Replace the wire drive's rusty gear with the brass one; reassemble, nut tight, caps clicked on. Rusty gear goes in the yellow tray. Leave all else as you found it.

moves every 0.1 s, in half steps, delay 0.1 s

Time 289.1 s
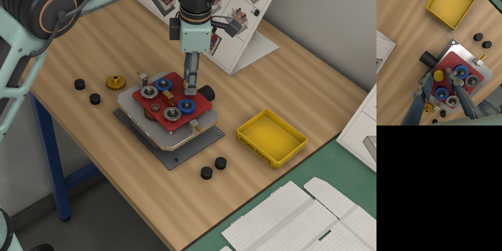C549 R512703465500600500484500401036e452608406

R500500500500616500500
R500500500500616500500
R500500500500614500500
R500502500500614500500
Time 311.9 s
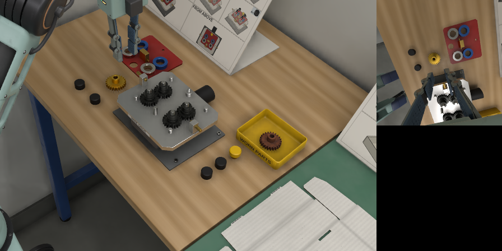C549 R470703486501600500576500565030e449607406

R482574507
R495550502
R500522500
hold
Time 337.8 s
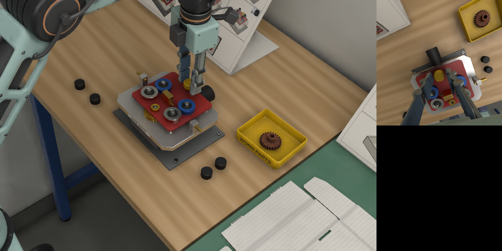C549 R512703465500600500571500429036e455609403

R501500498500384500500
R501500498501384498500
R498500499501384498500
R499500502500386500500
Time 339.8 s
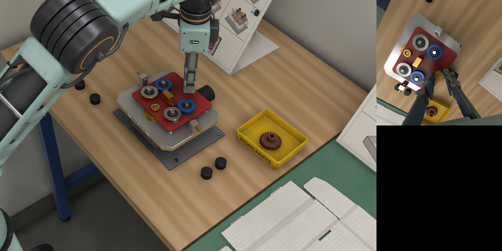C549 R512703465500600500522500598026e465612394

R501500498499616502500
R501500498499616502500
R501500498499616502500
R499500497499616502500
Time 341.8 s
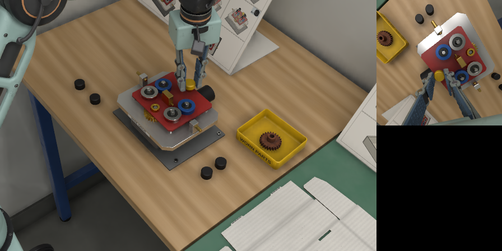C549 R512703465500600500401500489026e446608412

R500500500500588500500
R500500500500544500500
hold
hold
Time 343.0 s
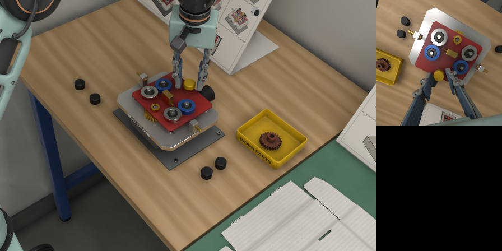C549 R512703465500600500400500493036e446608412

R500500500500386500500
R500500500498386499500
R500500500499384497500
R500500500501384498500
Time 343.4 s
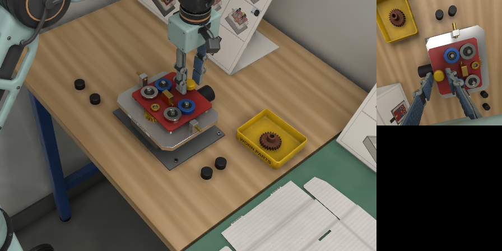C549 R512703465501600500441500419036e449608409

R500500500500386500500
R500500500500384500500
R500502500500386500500
R500500500498386499500
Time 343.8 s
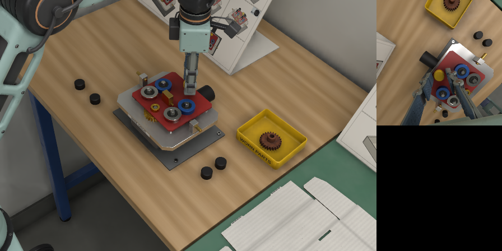C549 R512704465500600500524500403036e453608405

R500500500498384499500
R500500500500384500500
R500500500501386498500
R500500500501384498500e521504477
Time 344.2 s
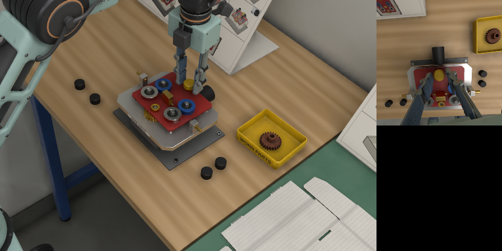C549 R512704465500600500590500456036e456608402

R500500500500384500500
R501500498500386500500
R500500500501386498500
R500500500501386498500
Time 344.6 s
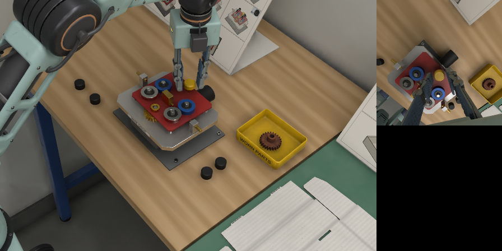C549 R512704465500600500591500541036e461610397

R500500500499384497500
R500500500499384497500
R498500499500386500500
R500502500500386500500
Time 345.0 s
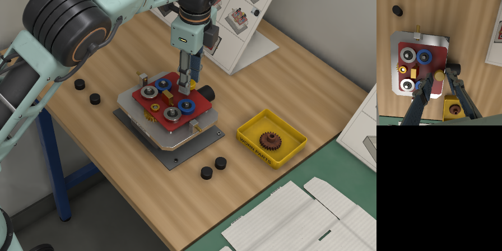C549 R512704465500600500527500596036e465612394

R500500500501394498480
R500500500501432498500
R500500500500476500500
hold
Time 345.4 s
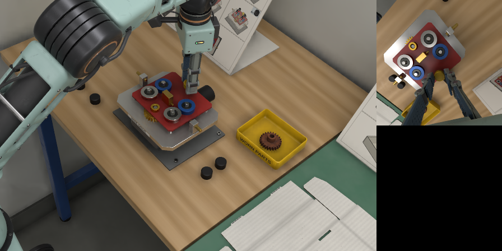C549 R512704465500600500475500597027e468613392

hold
hold
R501500498500508500500
R501500498500550500500
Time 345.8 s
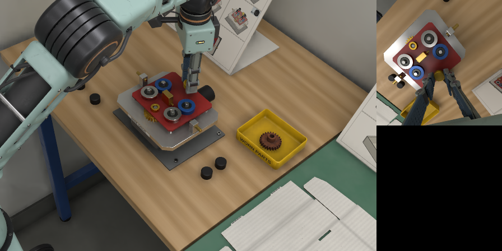C549 R512704465500600500478500597026e468613392

R501500498499592502500
R501500498499612502500
R501500498499618502500
R501500498499616502500
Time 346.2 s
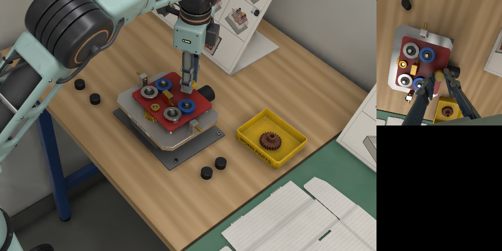C549 R512704465500600500552500586026e464611395

R501500498499616502500
R499502497499616502500
R499502497499618502500
R499502497498616504500
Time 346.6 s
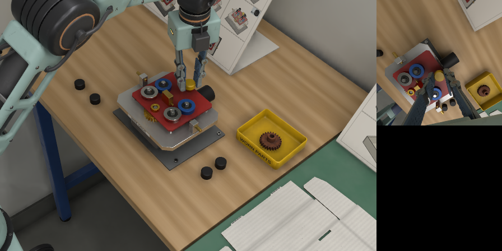C549 R512704465501600500599499515026e459609399

R499502497500616504500
R499502497500614504500
R499502497501616503500e490500513
R499502497501618503500
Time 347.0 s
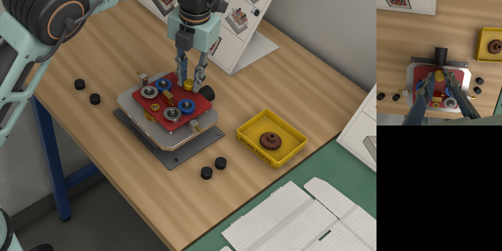C549 R512704465501600500575499434026e455608403

R499502497501616503500
R499502497501616503500
R499502497501616503500
R498502499503616503500
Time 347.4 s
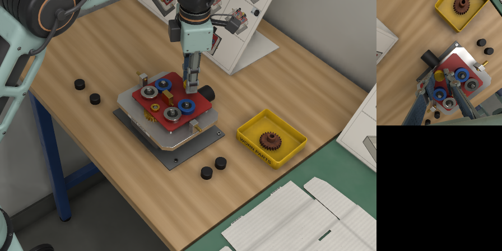C549 R512704465501600499507499400026e453608405

R498502499501616503500
R498502499502616501500
R498502499502614501500
R498502499502616501500
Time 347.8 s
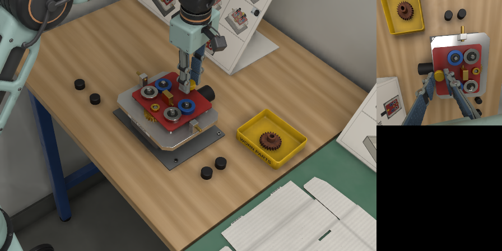C549 R512704465500600500421500439026e449608410

R498502499500614500500
R500502500499616502500
R500502500499608502500
R500500500500566500500
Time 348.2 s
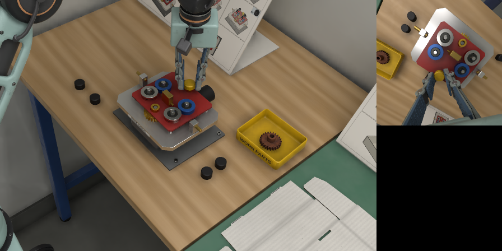C549 R512704465500600500402500518026e445609414

R500500500500524500500
hold
hold
R500500500500500500510
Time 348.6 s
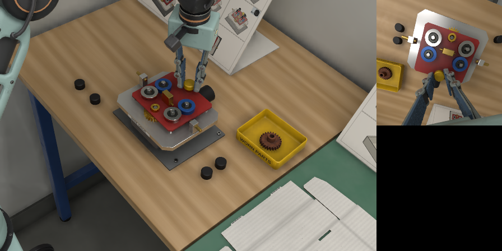C549 R512704465500600500404500529026e444609414

hold
hold
hold
R500500500500474500500
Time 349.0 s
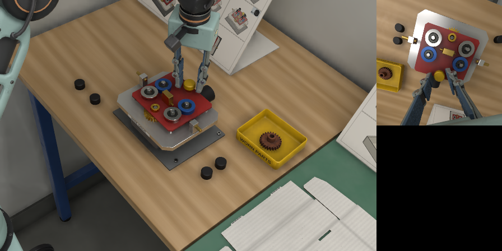C549 R512704465500600500404500529036e444609414

R500500500500428500500
R500500500500396500500
R500500500500384500500
R500500500498384499500
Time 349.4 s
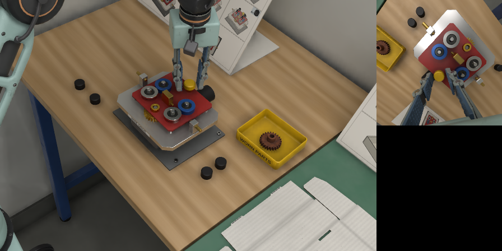C549 R512704465500600500407500462036e447608411

R500500500498384499500
R500500500500384500500
R500500500500384500500
R500500500501384498500
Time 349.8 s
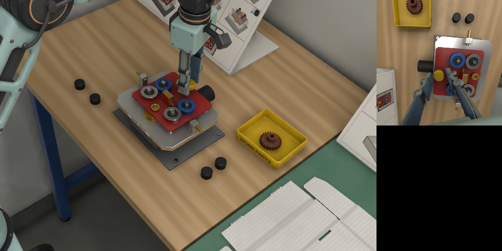C549 R512704465500600500471500404036e451608408

R500500500501386498500
R501500498500386500500
R500502500500384500500e524504480
R500502500498386499500
